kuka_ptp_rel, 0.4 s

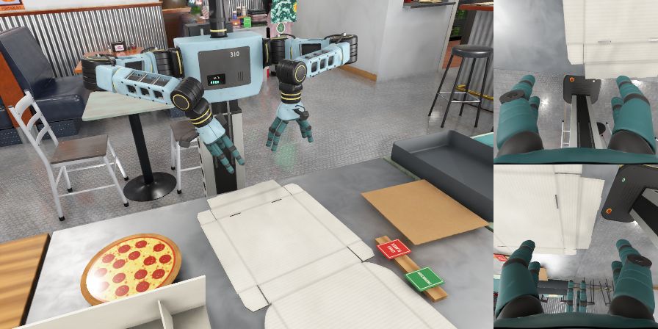R joints 103 47 -105 98 -65 67 36, 486 -117 179, -4 39 -92, -99 -16 -3, 112, tips 19 -66 131, 19 66 131, -19 66 131, -19 -66 131. L joints 97 36 -95 104 -85 87 -19, 454 106 171, 0 0 -100, 7 -100 0, 112, tips 19 66 131, 19 -66 131, -19 -66 131, -19 66 131. Torso joints 688. Base. Camera 1296 -306 622, -83 26 -50, 32 95 -5

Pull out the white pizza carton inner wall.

R: PTP_REL {A1 0.28, A2 1.61, A3 0.44, A4 0.93, A5 -11.52, A6 10.83, A7 6.00}
